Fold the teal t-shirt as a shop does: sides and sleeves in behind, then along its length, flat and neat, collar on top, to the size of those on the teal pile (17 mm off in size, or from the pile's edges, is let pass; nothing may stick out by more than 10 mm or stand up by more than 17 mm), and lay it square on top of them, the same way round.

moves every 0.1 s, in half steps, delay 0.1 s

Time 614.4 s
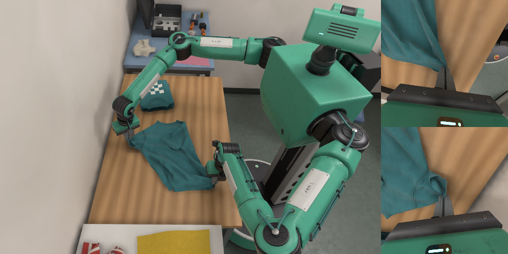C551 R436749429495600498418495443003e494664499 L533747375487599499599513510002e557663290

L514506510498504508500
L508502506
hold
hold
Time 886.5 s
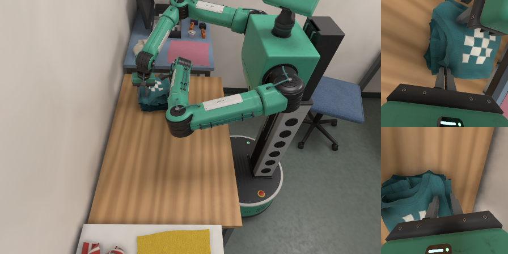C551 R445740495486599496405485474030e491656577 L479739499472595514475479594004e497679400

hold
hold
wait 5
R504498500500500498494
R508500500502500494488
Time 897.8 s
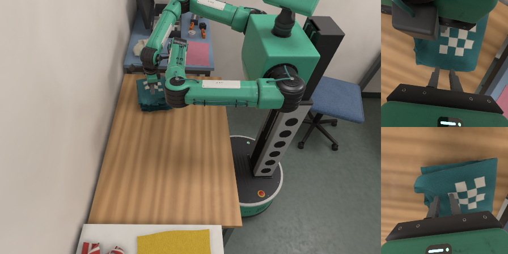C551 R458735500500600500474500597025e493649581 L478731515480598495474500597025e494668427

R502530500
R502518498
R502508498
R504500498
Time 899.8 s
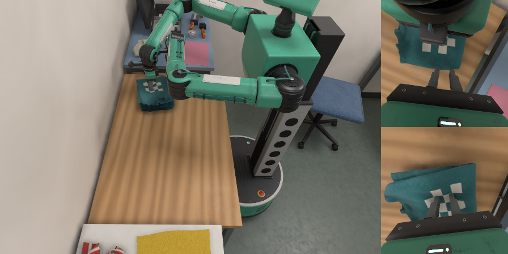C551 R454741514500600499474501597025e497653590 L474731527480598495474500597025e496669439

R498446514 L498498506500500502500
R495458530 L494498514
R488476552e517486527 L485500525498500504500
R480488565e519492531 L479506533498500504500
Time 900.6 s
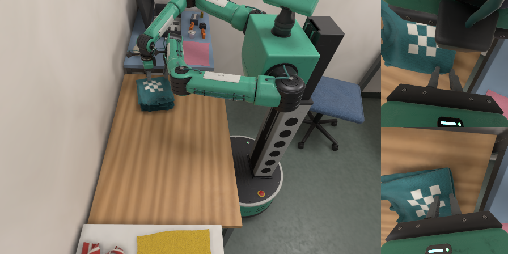C551 R450737527500600499474501597025e502650599 L470737534477597493474501597025e498671447

R504530498 L502532498
R502518498 L504518500
L502506500
R502498498 L502496498
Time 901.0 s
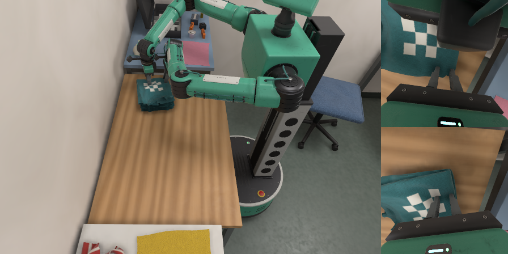C551 R450742527500600499474501597025e501653598 L470743533476597493474500597025e498675447

R502474500 L502472498e498484498
R500450498 L500448498e494466498
R494444494 L492444496e496472496
R482458491 L482458493e498484496
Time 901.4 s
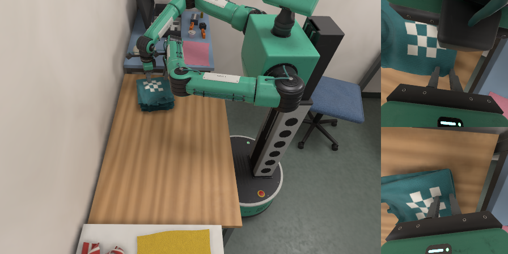C551 R450736527500600499474501597025e502651598 L469737533476597494474500597025e498672447

R460474487 L459474485e498488498
R445484484 L445486484e498490502
R460490487 L458490487e500496498
hold
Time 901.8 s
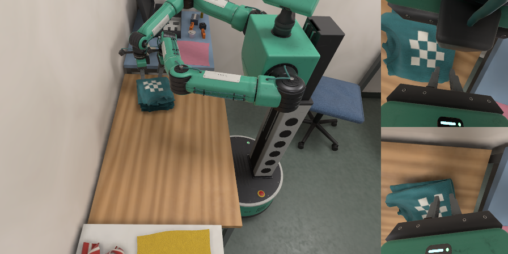C551 R441732525500600499474501597025e499649594 L460732531477597494474500597025e497668446

hold
hold
hold
hold
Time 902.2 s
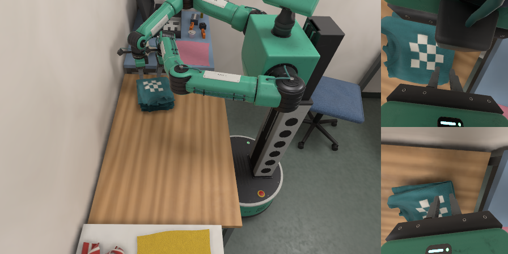C551 R440731525500600499474501597025e499649593 L460732531476597494474500597025e497668445

R500500496 L500500496
L500500496
hold
hold
hold
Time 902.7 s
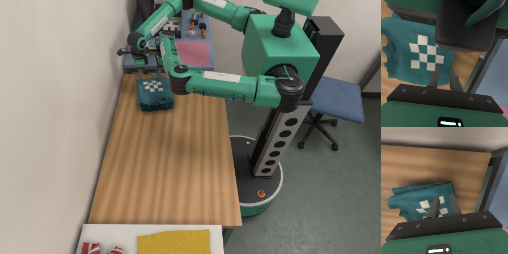C551 R440732524500600499474500597025e498649592 L459732531476597494474500597025e497668445

R502520498 L502518498
R502540498 L502540498
R502550498 L500548498
R500542498 L500542500
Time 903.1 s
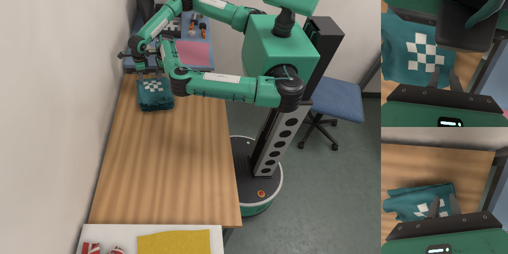C551 R440737524500600500474500597025e498652592 L459738530476597493474500597025e497671446

R502530498 L502530500
R502518498 L504518498
L504506498
R504500500 L502500498
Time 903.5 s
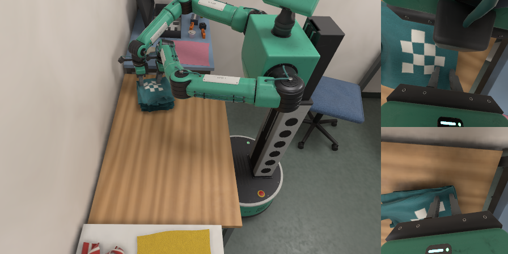C551 R440743524500600500474500597025e497655591 L459743530476597493474500597025e498675446

R502474500 L502476500
R502448498 L504450498e494468498
R506444490 L510444490502500498500e492470488
R511458478 L517456479502500494500e491478478
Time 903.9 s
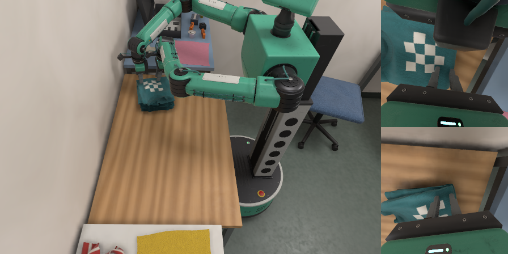C551 R440738524500600499474501597025e498653592 L459739531476597493474500597025e498672446

R518478451e487486470 L533474459502500492500e490496452
R524486429 L546482440502500490500e488498432
R525490423 L550486434504500490500
R524496435 L544488444504500490500
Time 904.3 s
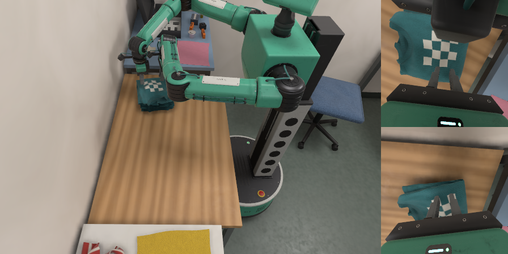C551 R443732514500600500474500597025e496649587 L466732522482598495474500597025e495669436

R517516461 L529494467
R508538486 L512498488500500496500
R502548500 L504500500
R500544500
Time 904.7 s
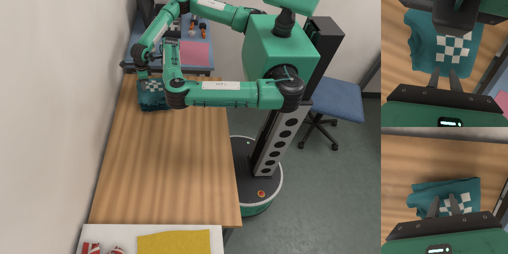C551 R446737507500600500474500597025e493651582 L471731516486599497474500597025e494670427

R502532498
R502518498
R502508498
R502500498
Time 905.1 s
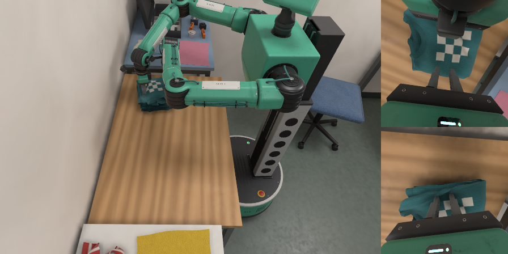C551 R446742507500600500474500597025e493654581 L471731516486599497474500597025e494670427

R502474498
R502446496 L502498496
R508444486 L508496488
R515462471 L515496477
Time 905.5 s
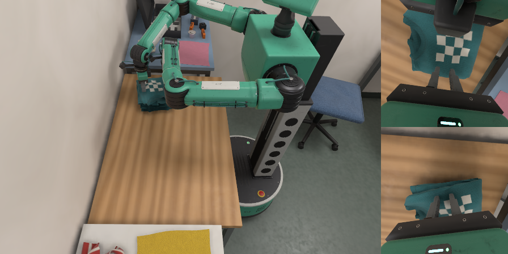C551 R445738507500600500474500597025e493652581 L471731516486599496474500597025e494670427

R524480445 L524498455
R531486423e482492445 L532500437
R533490417e482492439 L534498431
R531496427 L532498441
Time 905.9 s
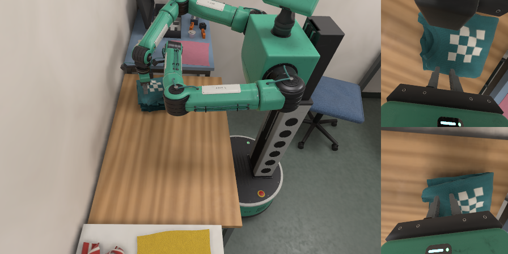C551 R450732495500600500474500597025e491649576 L476731506486599497474500597025e494670418

R521516457 L521498465
R509538484
R502548498 L502500500498500498500
R500544500
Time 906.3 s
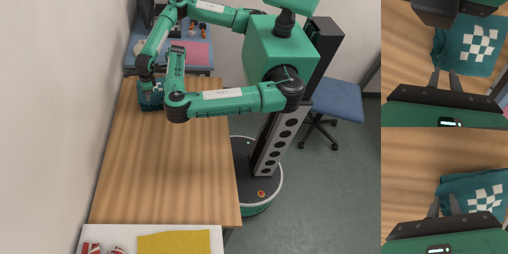C551 R454737487500600500474500597025e489650568 L479731500486599497474500597025e494670410

R502532500 L502498498
R504518500
R504510500
R502502502
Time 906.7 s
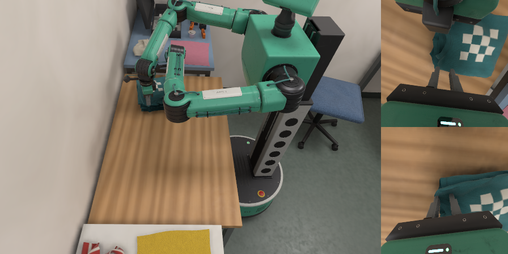C551 R454742487500600500474500597025e488654567 L479731500487599496474500597025e494670411

R502476500
R502450500500500500504 L502498500500500500504
R494440502500500502500 L506496500502500498500
R482448509498500506506 L514494502502500494507
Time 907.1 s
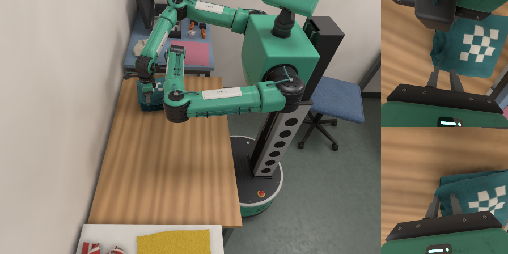C551 R453736487499600500474500597029e489652568 L479731500487599496474500597029e494670411

R459464517498500508500 L524494505502500492500e500500500
R441476526498500510500 L530492507502500490500e500502502
R457488522 L520494505e500502502
L508496502e500502500
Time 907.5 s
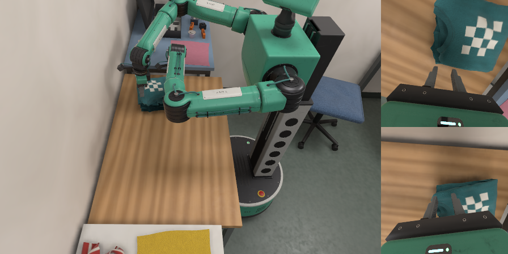C551 R445730490495600499474500597035e490648570 L483730501492600498474500597035e494670411

R502498500
hold
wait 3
R504498500 L504498500
hold
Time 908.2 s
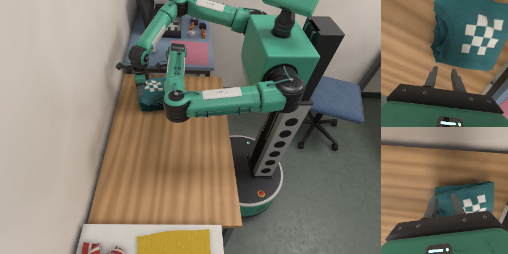C551 R443730492494600498474500597035e490648571 L484730501493600498474501597035e494670411

hold
hold
R476510497498500506500 L516510505502500498500
R452522494496500510500 L528524513502500494500
